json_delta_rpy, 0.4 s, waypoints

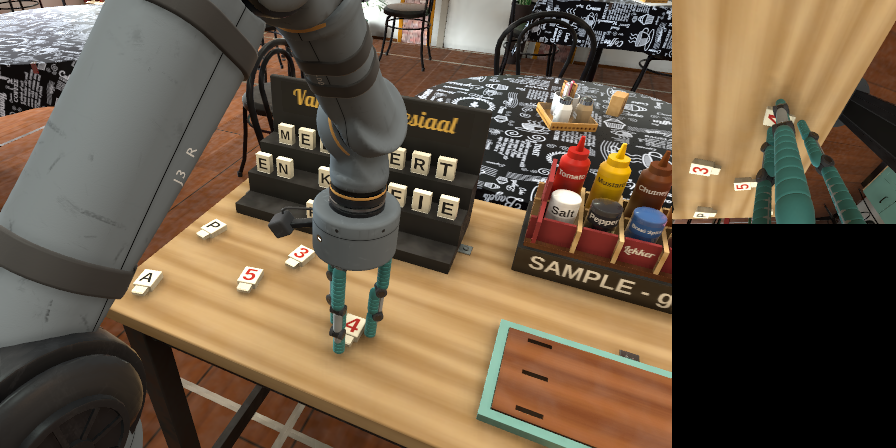R 561 -79 20, -5 1 -100, -50 -87 2, 44. Base. Camera 153 -252 511, 74 35 -58, 43 -90 1

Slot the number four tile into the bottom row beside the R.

{"arm": {"position": {"x": 22.6, "y": 1.1, "z": 6.2}, "rotation": {"roll": -0.5, "pitch": 25.6, "yaw": 0.3}}}
